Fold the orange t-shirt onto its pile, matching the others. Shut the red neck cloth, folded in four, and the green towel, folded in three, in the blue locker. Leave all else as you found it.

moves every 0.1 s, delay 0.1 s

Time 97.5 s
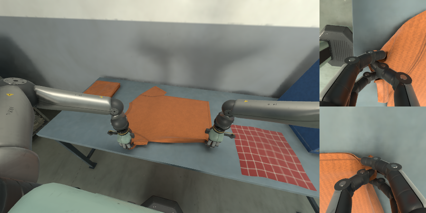C546 R582666329499600496481496402000t500496642i523487640m500513648r477496642e620549284 L455665326499600497519503598000t500504642i523514639m500489650r477510640e395554312 E512545

R496496479 L496493479
R496497478t500520487 L496495479
R496498478m500477490 L496496478
R496498478 L495496477e494498495
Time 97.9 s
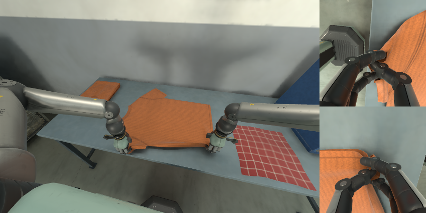C546 R580665319499600496481496402000t500499641i523487639m500514649r477495642e624548280 L453663316499600497519503598000t500504642i523514639m500489650r477510640e391554309 E512545

R496498478e511506490 L495497477
R497499478e510509490 L496498478
R497500477 L496499477499500500500
R496499478 L495498478
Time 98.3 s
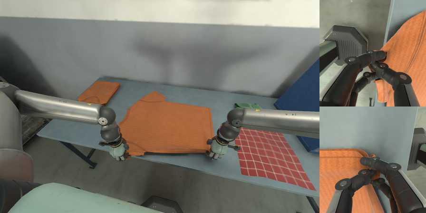C546 R578664310499600496481496402000t500499641i523487639m500514649r477495642e628551276 L451662306499600496519504598000t500504642i523514639m500489650r477510640e387554306 E512545

R495499478 L495498478
R496499479 L496499479
R497499481 L497500481
R498499485 L497499485
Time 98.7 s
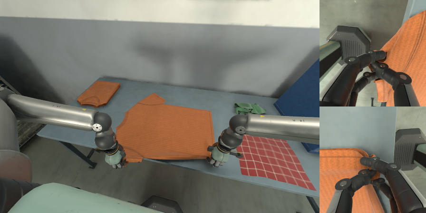C546 R577664302499600496481496402000t500499641i523487639m500514649r477495642e631551273 L449662298499600496519504598000t500504642i523514639m500489650r477510640e385556304 E512545

R498500489 L498499490
R499500493 L499499493
hold
hold
